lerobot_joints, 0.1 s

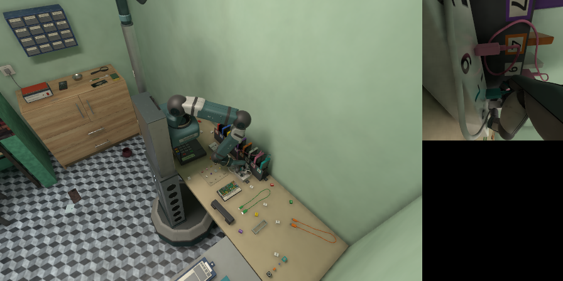R joints 42 90 115 -94 -47, 364 -293 35, 14 -72 -68, 95 -8 29, 1, tips 10 36 105, 19 58 109, 7 46 62. Torso joints 806. Base. Camera -287 -880 1249, 37 58 -73, 85 -52 1
{"j1.pos": 42.0, "j2.pos": 90.3, "j3.pos": 115.5, "j4.pos": -94.0, "j5.pos": -46.5, "grip.pos": 1, "thumb_x.pos": 9.8, "thumb_y.pos": 36.4, "thumb_z.pos": 105.5, "index_x.pos": 19.1, "index_y.pos": 58.4, "index_z.pos": 108.6, "middle_x.pos": 6.7, "middle_y.pos": 45.7, "middle_z.pos": 62.1, "t1.pos": 806.1, "forward.pos": 0.0, "left.pos": 0.0, "turn_left.pos": 0.0}

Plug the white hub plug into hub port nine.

{"j1.pos": 41.0, "j2.pos": 96.4, "j3.pos": 111.2, "j4.pos": -103.5, "j5.pos": -57.0, "grip.pos": 0, "thumb_x.pos": 20.3, "thumb_y.pos": 56.2, "thumb_z.pos": 92.9, "index_x.pos": 22.7, "index_y.pos": 36.3, "index_z.pos": 92.9, "middle_x.pos": 6.7, "middle_y.pos": 45.7, "middle_z.pos": 62.2, "t1.pos": 805.9, "forward.pos": 0.0, "left.pos": 0.0, "turn_left.pos": 0.0}
